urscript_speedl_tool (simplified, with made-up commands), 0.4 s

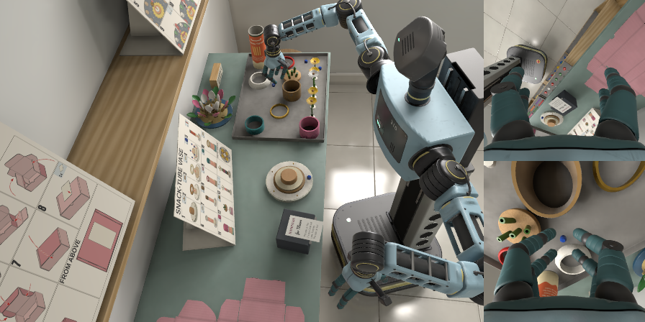R -29 1284 1330, 0 100 0, -77 0 -64, 23, tips 19 -19 131, 19 20 131, -19 20 131, -19 -20 131. L 148 1064 334, 0 100 0, -89 0 -46, 112, tips 19 66 131, 19 -66 131, -19 -66 131, -19 66 131. Base. Camera 1362, -11 81 57, 99 14 0

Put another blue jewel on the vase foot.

right: speedl(in_tool([-0.008, 0.002, 0.031, 0.00, -0.01, 0.22]), a=5)
right: rq_move(201)
right: set_thumb([0.000, 0.000, 0.000])
right: set_index([0.000, 0.000, 0.000])
right: set_middle([0.000, 0.000, 0.000])
right: set_ring([0.000, 0.000, 0.000])
left: speedl(in_tool([-0.001, 0.000, 0.000, 0.00, 0.00, 0.00]), a=5)
left: rq_move(0)
left: set_thumb([0.000, 0.000, 0.000])
left: set_index([0.000, 0.000, 0.000])
left: set_middle([0.000, 0.000, 0.000])
left: set_ring([0.000, 0.000, 0.000])
set_base([0.000, 0.000, 0.000])
